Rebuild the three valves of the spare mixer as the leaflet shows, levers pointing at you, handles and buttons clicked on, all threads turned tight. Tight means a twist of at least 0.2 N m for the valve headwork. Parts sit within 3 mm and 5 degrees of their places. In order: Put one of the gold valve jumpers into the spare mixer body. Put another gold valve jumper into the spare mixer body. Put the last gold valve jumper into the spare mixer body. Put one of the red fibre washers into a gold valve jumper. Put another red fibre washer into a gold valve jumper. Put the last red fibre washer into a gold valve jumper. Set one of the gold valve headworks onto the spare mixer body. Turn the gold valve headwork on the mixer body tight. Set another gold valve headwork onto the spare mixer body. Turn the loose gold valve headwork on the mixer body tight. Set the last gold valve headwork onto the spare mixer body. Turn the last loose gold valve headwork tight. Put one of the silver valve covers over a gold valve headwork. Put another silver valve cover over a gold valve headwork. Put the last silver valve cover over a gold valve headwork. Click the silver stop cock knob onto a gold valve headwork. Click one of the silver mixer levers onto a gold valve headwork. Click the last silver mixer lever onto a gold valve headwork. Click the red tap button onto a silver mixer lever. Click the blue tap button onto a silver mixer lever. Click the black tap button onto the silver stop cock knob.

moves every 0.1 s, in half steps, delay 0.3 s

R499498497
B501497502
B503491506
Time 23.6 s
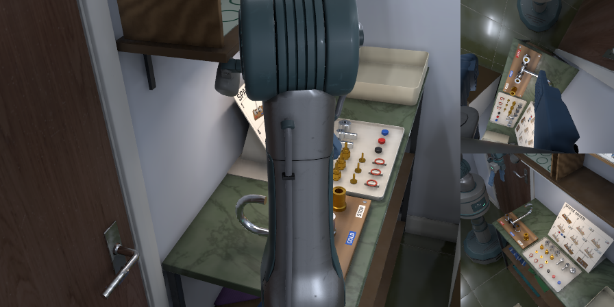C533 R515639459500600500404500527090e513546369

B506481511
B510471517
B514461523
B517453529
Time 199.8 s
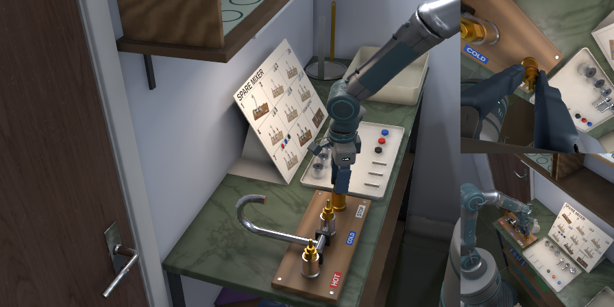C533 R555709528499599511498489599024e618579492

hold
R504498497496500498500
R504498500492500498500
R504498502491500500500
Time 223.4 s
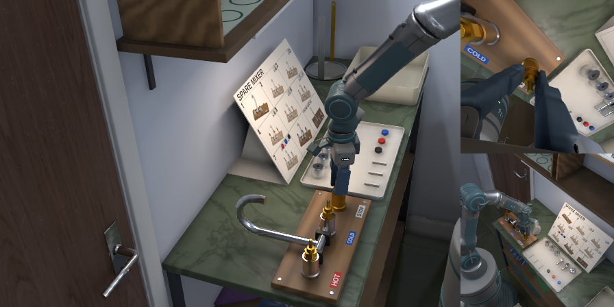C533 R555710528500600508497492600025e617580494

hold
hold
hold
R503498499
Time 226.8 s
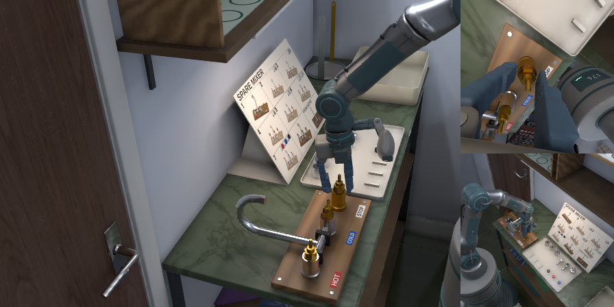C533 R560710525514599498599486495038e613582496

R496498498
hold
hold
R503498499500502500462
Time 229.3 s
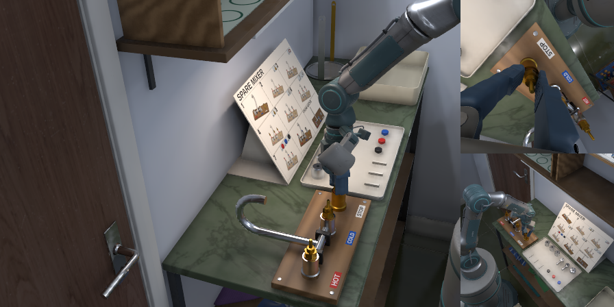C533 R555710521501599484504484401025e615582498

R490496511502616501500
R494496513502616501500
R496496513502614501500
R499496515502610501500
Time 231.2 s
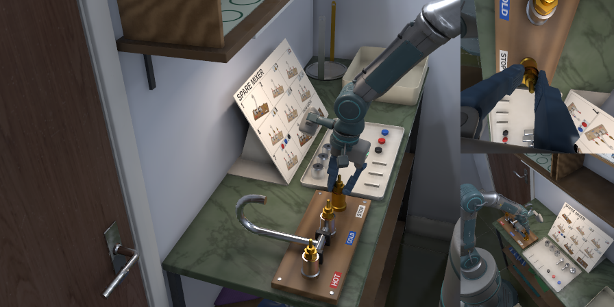C533 R552710527487599507413485547025e620579493

R503498499
hold
hold
hold
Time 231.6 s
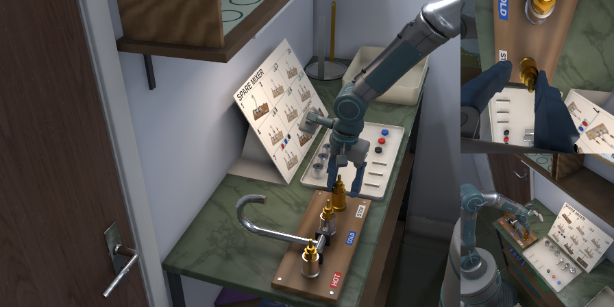C533 R552710527487599508414485549046e620579493

R502488501
R501476503500498500500
R500458504500492500500
R501450507500480500500
R503464517498450499500
R502488528497420496500
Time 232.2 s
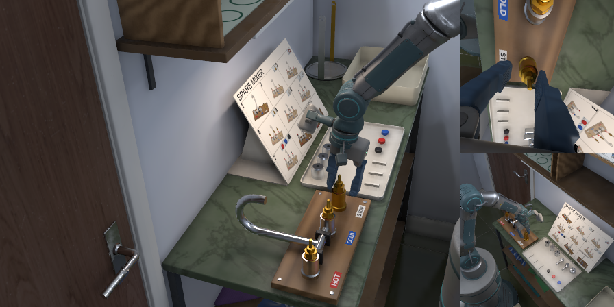C533 R552708527487599508414485548046e621578492

R502508537498402495500
R502514537500396496500
R505514536502396496500
R505514536502396496500
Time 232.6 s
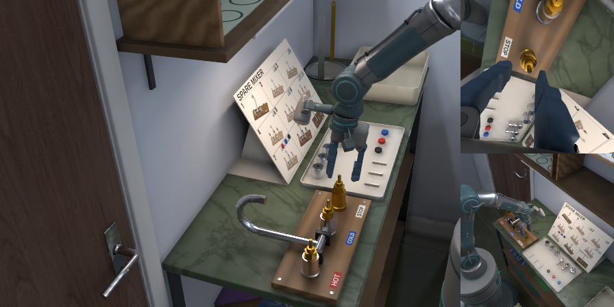C533 R552702530486599503403486519046e624578493

R504516538502396496500
R504516538504396497500
R504514538504398497500
R505514536505398498500
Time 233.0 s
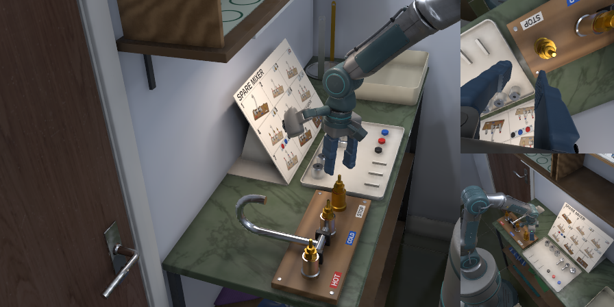C533 R552705538491599495414489450046e618581500

R504516538505396498500
R503516539505396498500
R503514539504398500500
R503514539505398503500
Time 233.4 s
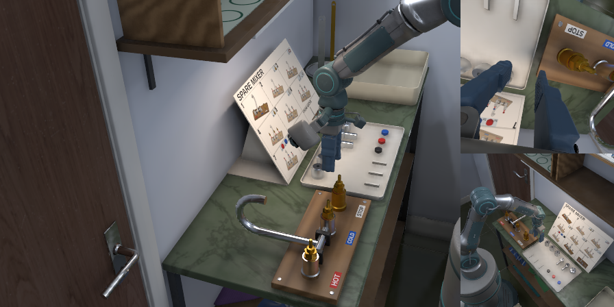C533 R552709545498600493468492406046e613585506

R503514539505398503500
R501514538505402503500
R501512534504414502500
R503510526503428504500
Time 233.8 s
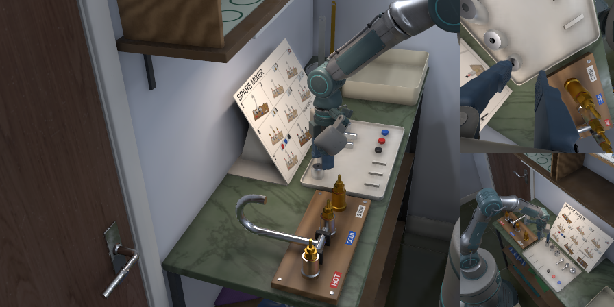C533 R552712553501600496538496408046e609588510

R503506517501450503500
R502502510502468501500
hold
R502498501502496501500
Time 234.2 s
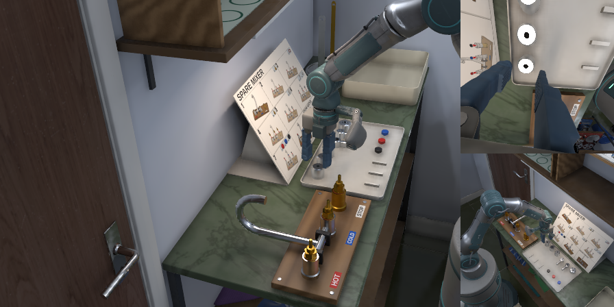C533 R552715560501600499584499446046e607590514

hold
hold
R501496498500500500500
hold
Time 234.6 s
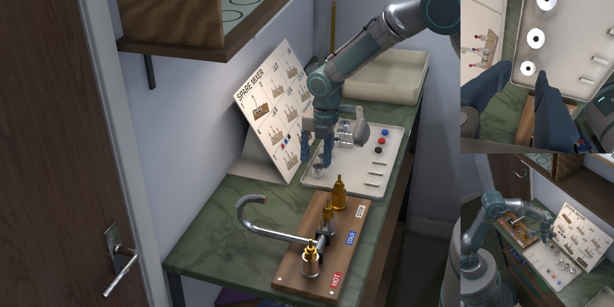C533 R552716562500600500591500459046e607590515

hold
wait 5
R505506507
R508512511
R506518510
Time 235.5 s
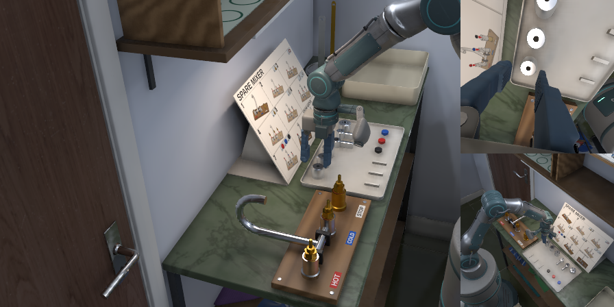C533 R552716562500600500591500459046e607590514

R504516502
R503524499
R503528499
R500528500
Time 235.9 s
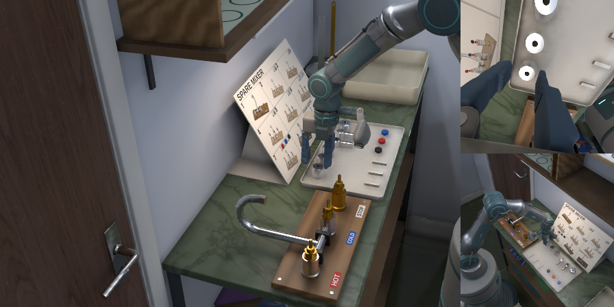C533 R552719564500600500591500459046e606592516

R500520500
hold
hold
hold
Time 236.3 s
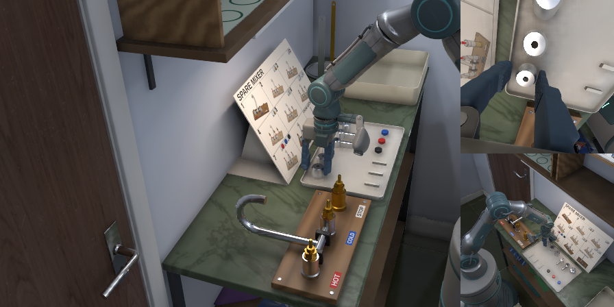C533 R552724564500600500591500459046e604594518

R501498498
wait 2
R503498499500500500460
R503498499500500500460
R503498499500500500460
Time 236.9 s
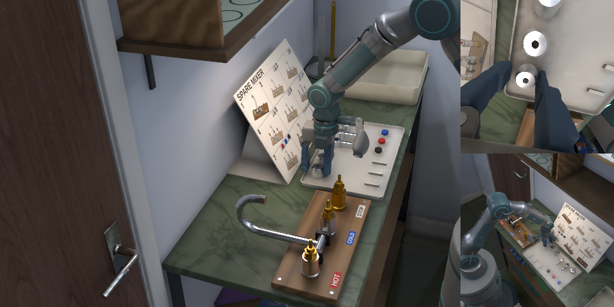C533 R552725564500600500591500459046e603595519

R503496499500500500460
hold
hold
hold
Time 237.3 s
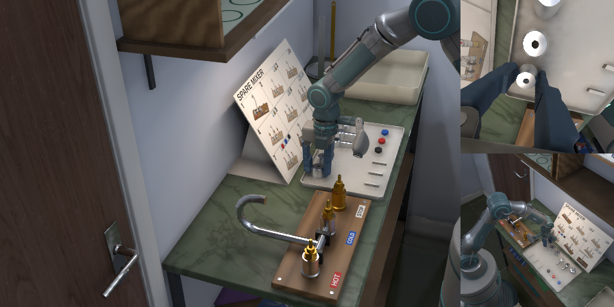C533 R552725564500600500591500459036e603595519

hold
R500488500
R501474498
R499448493
R500428482
R494416459
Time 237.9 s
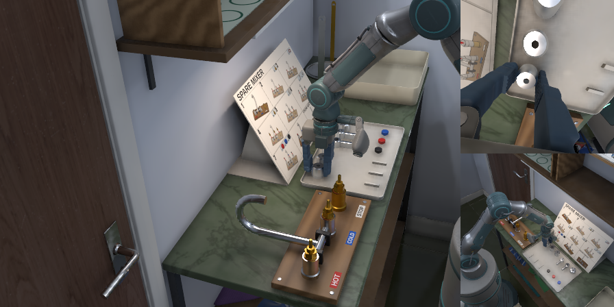C533 R552724564501600500591499459036e603594519

R489418432
R484434407
R480454392
R478470384
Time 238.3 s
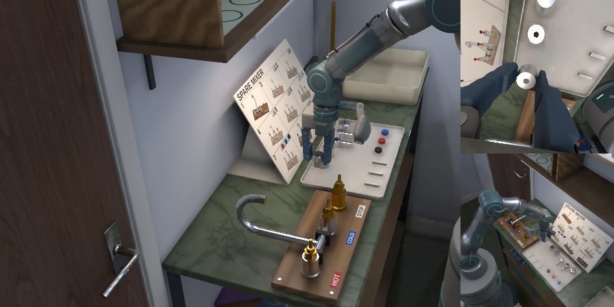C533 R551710558500600500591500459036e609589512

R478476382
R479478380
R479478380
R479476380
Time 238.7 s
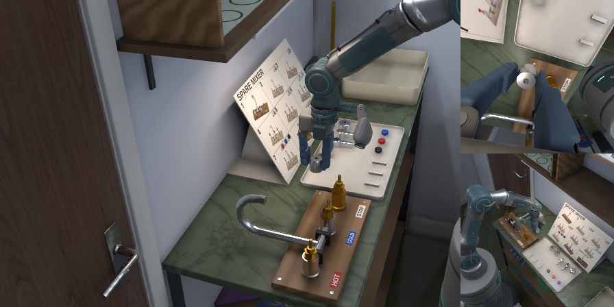C533 R547702537501600501591500459036e613583500

R478476382
R478476382
R479478380
R478478379
